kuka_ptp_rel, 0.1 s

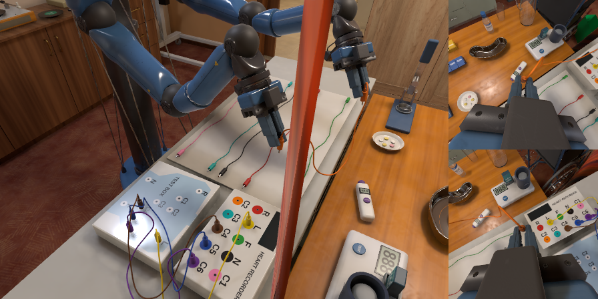R joints 5 56 86 -8 -107 8, 746 -300 245, 55 -18 -82, -31 -95 0, 12. L joints -12 79 33 17 -73 -30, 856 -18 260, 54 -41 -74, -66 -75 -7, 12. Torso joints 532. Base. Camera 938 -802 677, -42 62 -66, 84 55 -1

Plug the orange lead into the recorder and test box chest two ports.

R: GRIP(0.0)
L: PTP_REL {A1 -0.02, A2 0.08, A3 -0.18, A4 -0.02, A5 0.09, A6 -0.01}
L: GRIP(0.0)
SET_base({forward -2.1, left -1.2, turn_left -1.82})
